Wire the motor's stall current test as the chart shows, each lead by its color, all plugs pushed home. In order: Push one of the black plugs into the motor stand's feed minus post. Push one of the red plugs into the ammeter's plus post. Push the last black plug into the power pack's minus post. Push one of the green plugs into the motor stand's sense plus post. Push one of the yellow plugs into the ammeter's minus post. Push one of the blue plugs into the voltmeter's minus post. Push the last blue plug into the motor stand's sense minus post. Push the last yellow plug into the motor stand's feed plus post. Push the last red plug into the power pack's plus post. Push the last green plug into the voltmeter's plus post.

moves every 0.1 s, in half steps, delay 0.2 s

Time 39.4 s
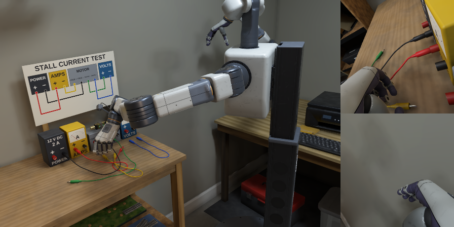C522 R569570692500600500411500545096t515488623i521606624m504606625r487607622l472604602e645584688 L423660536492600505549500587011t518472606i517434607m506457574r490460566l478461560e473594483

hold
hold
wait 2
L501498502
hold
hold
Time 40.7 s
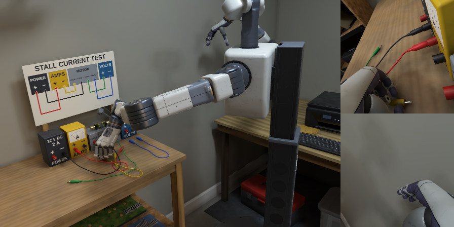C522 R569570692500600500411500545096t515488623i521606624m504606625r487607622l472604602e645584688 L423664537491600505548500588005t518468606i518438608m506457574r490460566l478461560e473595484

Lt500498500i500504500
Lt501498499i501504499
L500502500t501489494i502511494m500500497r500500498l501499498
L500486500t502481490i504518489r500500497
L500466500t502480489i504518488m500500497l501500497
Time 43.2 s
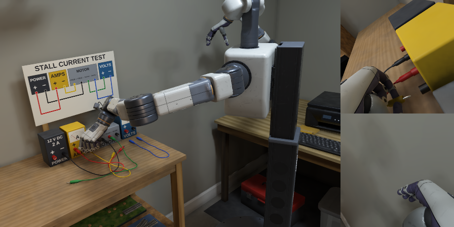C522 R569570692500600500411500545096t515488623i521606624m504606625r487607622l472604602e645584688 L409655536488599502572507569000t518463605i519444607m506455563r490457556l478458551e473591481

hold
hold
hold
hold
hold
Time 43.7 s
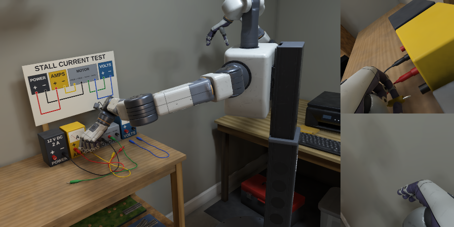C522 R569570692500600500411500545096t515488623i521606624m504606625r487607622l472604602e645584688 L409655536488599502572507569000t518463605i519444607m506455563r490457556l478458551e473591481

hold
hold
L495500510500488500500
L490502520499478498500
L489502523499480498500
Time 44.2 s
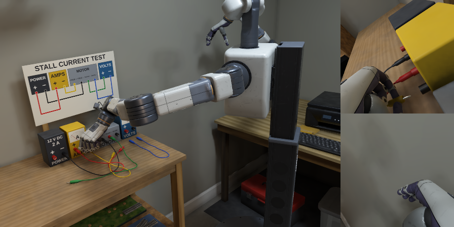C522 R569570692500600500411500545096t515488623i521606624m504606625r487607622l472604602e645584688 L409655536488599502572507569000t518463605i519444607m506455563r490457556l478458551e473591481

L491500516
L491500512500496500500
L489500512
L489500517500496500500e491498529
L488500519500492500500e492496531
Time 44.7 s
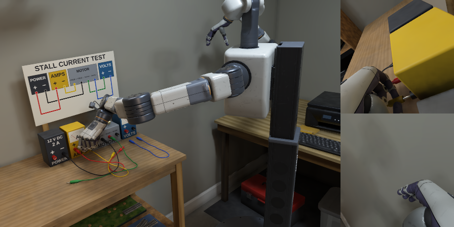C522 R569570692500600500411500545096t515488623i521606624m504606625r487607622l472604602e645584688 L406655540488599501563507577000t518463605i519444607m506455563r490457556l478458551e470592490

L486498522500490500500
L487498524500490500500
L488496526500490500500
L488498527501490502500
L487498528501490502500
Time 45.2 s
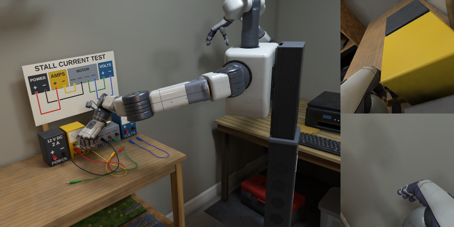C522 R570570692500600500411500545096t515488623i521606624m504606625r487607622l472604602e645584687 L404656542489599499556507582000t515462605i519444607m506455563r490457556l478458551e469592497

L488498527500492500500
L492496524500496500500
hold
hold
hold
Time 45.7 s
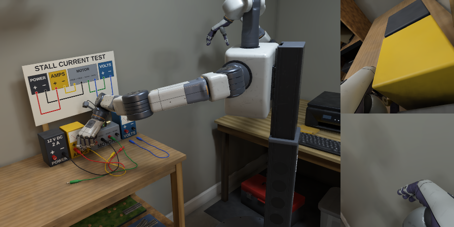C522 R570570691500600500411500545096t515488623i521606624m504606625r487607622l472604602e645584687 L403656544488599499550507586000t512461604i519443608m506455563r490457556l478458551e468593501

L497498510t504491495i502511494
L500498500t501500500i500501500
L501498497t500502500i500498500
L500496500t500505501i500497499
L500488500t501509501i499493499m500501503r500501502l500501501
L502476499t503508502i499493499m500501506r500503503l500502505
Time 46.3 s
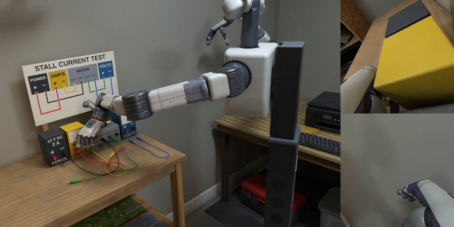C522 R569570692500600500411500545096t515488623i521606624m504606625r487607622l472604602e645584687 L403655544488599499551507586000t512463605i518441609m506455563r490457556l478458551e468593499

L513454502t504504501i499495500m500500506r500502506l500501504
L527440510i500499500m500500506r500501504l501502504
L554452528502506499500t502500500i500501500m500500505l501501504e499474485
L581476548501512497500m500500504r500500502l501501504
L595494560503516497500r500500502l500500503
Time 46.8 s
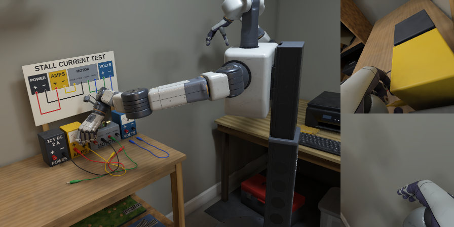C522 R569570692500600500411500545096t515488623i521606624m504606625r487607622l472604602e645584687 L405647544488599499551507585011t516471606i517433608m506456570r490460561l478460555e468590497

L600498567503518497500t501500500r500500502
L599502565503520497500m500500501r500500502
L597502565505522496500r500500502e496490518
L597502565505522496500e494478530
L597500565505520496500e492464537
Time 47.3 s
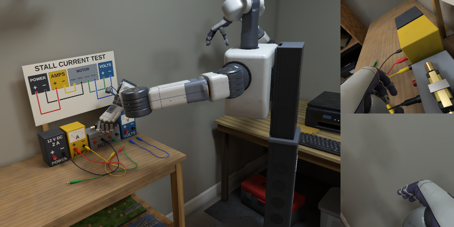C522 R569570692500600500411500545096t515488623i521606624m504606625r487607622l472604602e644584688 L427644558489599503562505578011t517471606i517434608m506456574r490460564l478461559e468589497

L599504563503518497500e491464554
L593512560501514497500e492472556
L569544546501510497500e496502554
L540574528
L517582511
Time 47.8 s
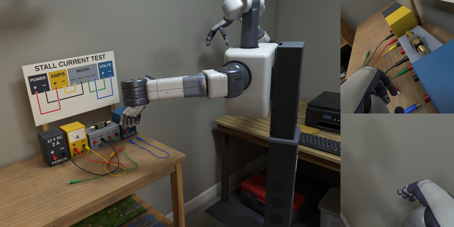C522 R569570692500600500411500545096t515488623i521606624m504606625r487607622l472604602e645584688 L453646575492599507575501566011t517471606i517434608m506457574r490460566l478461559e466583510

L505566502
L502538499
hold
hold
hold
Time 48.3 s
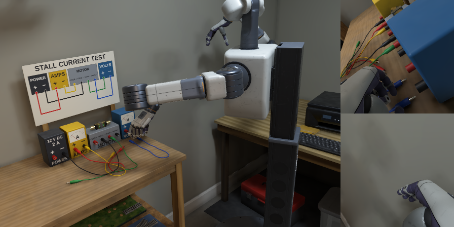C522 R569570692500600500411500545096t515488623i521606624m504606625r487607622l472604602e644584688 L457661577493599508575500566011t517471606i517434608m506457574r490460566l478461559e467590513

hold
L500514500500498500500t500495500i501505500
L500526500499496498500
L502526499i500505500
L500516500i500505500
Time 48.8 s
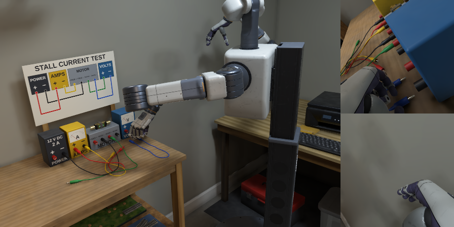C522 R569570692500600500411500545096t515488623i521606624m504606625r487607622l472604602e644584688 L457662577493599508575500566007t518469607i518437608m506457574r490460566l478461559e467590513

Lt500499500i500505500
Lt500498500i500505500
Lt500501500i500500501
L500502500t501494496i501506496m500500499r500500499l501500499
L500486500t502486492i503513492m500500497r500500497l501500497
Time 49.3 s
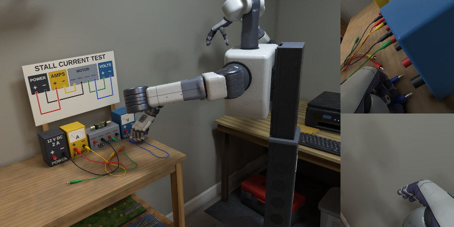C522 R569570692500600500411500545096t515488623i521606624m504606625r487607622l472604602e644584688 L457665577494600508574500567001t517466606i518443608m506457574r490460566l478461559e467592513

L500462500500498500500t502481489i504518488
L504436499501496502500m500500497r500500497l501500497
L508428499t503481490i504518489m500500497r500500497e497460497
L508462504500496500500m500500497l501499498
L506502506t503482490i504518488m500500497r500500497l500500498
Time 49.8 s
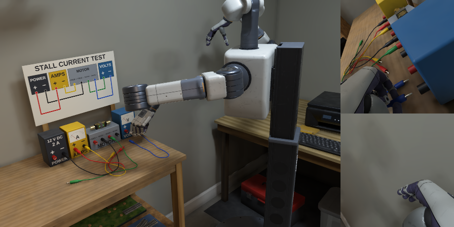C522 R569570692500600500411500545096t515488623i521606624m504606625r487607622l472604602e644584688 L458656577493599508573500568000t517464604i519444607m506456570r490460562l479461556e467590513

L504520505m500500497l500500498
L501512502
Lm500500497r500499498l500499498
hold
hold
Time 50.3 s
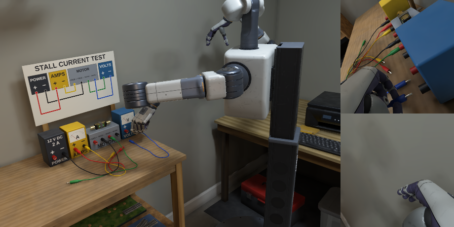C522 R569570692500600500411500545096t515488623i521606624m504606625r487607622l472604602e644584688 L458655578493600507572500569000t518464605i519444607m507456566r491460559l479461553e466588514

L493500509501502502500i504518487m500499498r499499499l500499499
L485500518
L484500521501500502500
L486500520501498502500r500498499l500499499
L489500517501494502500
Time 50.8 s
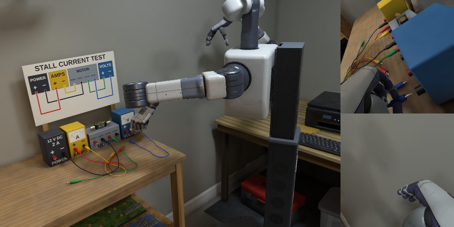C522 R569570692500600500411500545096t515488623i521606624m504606625r487607622l472604602e644584688 L457655580492599508573500569000t518463605i519444607m507455563r490459557l478459551e466588515

L488500515500492500500
L489500517502490499500
L487500517502490499500
L487500517500488500500
L486500520500488500500
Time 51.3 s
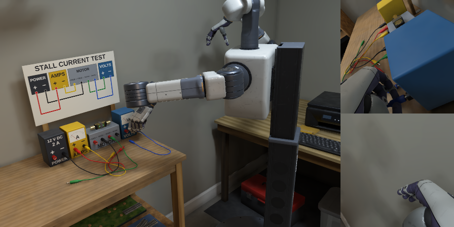C522 R569570692500600500411500545096t515488623i521606624m504606625r487607622l472604602e644584688 L454656583492599507568500573000t516463605i519444607m507455562r490457556l478458550e467589519

L488500519500488500500
L487498517503492501500
hold
L489498517500498500500
hold
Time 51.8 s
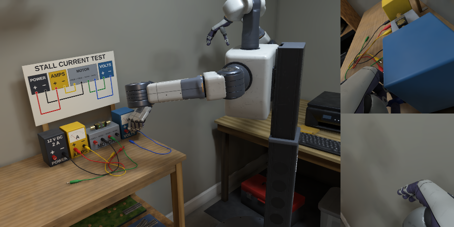C522 R570570692500600500411500545096t515488623i521606624m504606625r487607622l472604602e644584688 L453656585491599507562500579000t514463604i519444607m507455562r490457556l478458550e467590522

hold
hold
L496500506t504491495i502510494
L500500500t501500500i500501500
L501498497t500502500i500498500
L500496500t500504500i500497499
